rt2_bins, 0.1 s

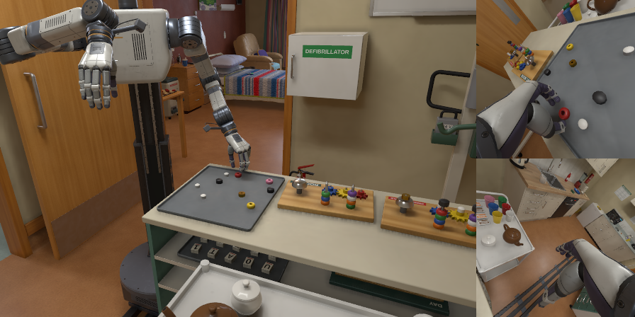R 624 20 447, 0 0 -100, 100 0 0, 96, tips 15 -12 123, 21 106 124, 4 106 125, -13 107 122, -28 104 102. L 223 388 49, 0 0 -100, -82 -57 0, 41, tips 15 -19 124, 24 -75 125, 7 -74 125, -10 -40 66, -21 -39 60. Base. Camera 1531 250 640, -92 10 -39, 11 99 -2

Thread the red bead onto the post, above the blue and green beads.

0 128 128 128 128 128 128 0 128 128 128 128 128 128 128 128 128 128 128 128 128 128 128 128 128 128 128 128 128 147 128 128 128 128 128 128 128 128 128 128 128 128 128 128 128 128 128 128
